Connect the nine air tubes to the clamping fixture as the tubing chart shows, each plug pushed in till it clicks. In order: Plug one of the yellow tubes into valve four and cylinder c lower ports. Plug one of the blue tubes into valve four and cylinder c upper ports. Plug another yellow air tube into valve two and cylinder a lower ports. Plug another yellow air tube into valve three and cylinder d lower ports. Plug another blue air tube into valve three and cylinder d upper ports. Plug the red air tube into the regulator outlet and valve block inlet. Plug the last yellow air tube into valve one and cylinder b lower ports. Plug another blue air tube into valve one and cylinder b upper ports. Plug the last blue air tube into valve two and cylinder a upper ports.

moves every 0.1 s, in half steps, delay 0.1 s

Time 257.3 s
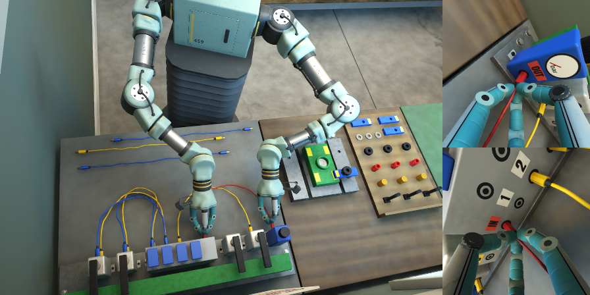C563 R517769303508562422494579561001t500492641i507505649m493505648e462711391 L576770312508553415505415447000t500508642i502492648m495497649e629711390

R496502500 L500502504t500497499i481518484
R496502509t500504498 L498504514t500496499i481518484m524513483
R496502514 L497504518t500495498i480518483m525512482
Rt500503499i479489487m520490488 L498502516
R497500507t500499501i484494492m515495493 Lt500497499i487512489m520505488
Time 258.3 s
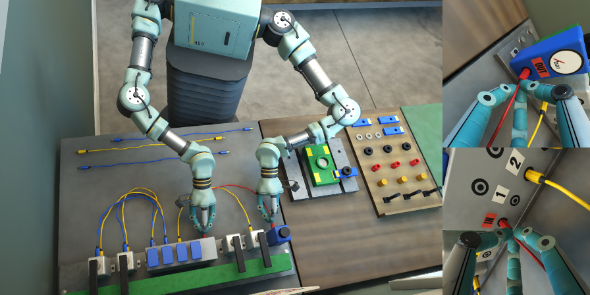C563 R517770305508561421494579560003t500486644i507500648m492500648e459711392 L576771314508552415505415448001t500515645i500496647m495506647e630712391

Rt500501500 Lt500508501i506500501m499491501
Lt500507500m499491501
Lt500506499i506500500
Lt500509500i505499500m498494500
Lt500511501i505498500m497496500
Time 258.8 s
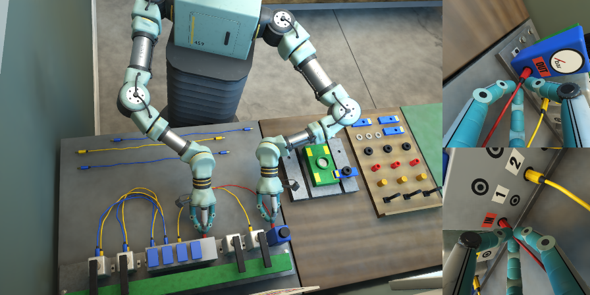C563 R517770305508561421494579560003t500486644i507500648m492500648e459711392 L576771315508552415505415448009t500523645i508495648m494498648e630712391

Lt500512502m496497500
Lt500512501i504498500m496497500
Lt500511501i504498500m496497500
Lt500511500i504498500m496497500
Lt500508500i503498500m496497500
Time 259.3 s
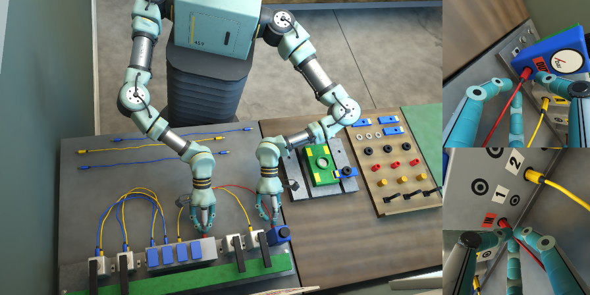C563 R517770305508561421494579560003t500486644i507500648m492500648e459711392 L576771315508552415505415448029t500540647i514492648m489494647e630712391

Li501499499m496498500
Lm498499499
Li500500499
hold
Rt500494499i502505500m498506500
hold
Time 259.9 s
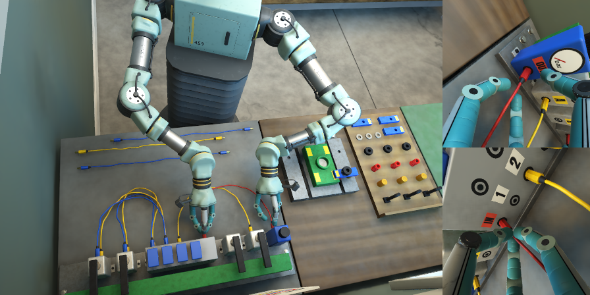C563 R517770305508561421494579560003t500486644i507500648m492500648e459711392 L576771315508552415505415448038t500547647i515491647m486492647e630712391

Ri503505500
Rt500491501i503504500m497504500
Rt500488503i504503500m496503500
Rt500487503i504503500m496502500
Rt500487502i504502500m496502500
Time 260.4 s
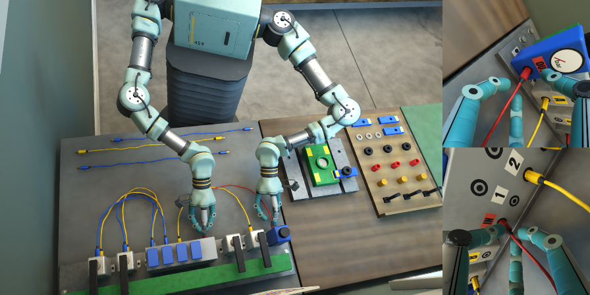C563 R517770305508561421494579560019t500472645i511506648m489507648e458711392 L576771315508552415505415448038t500547647i515491647m486492647e630712391

Rt500488501i504502500m496502500
Rt500489500i504502499m498502499
Rt500490500m499501499
Ri501501499
hold
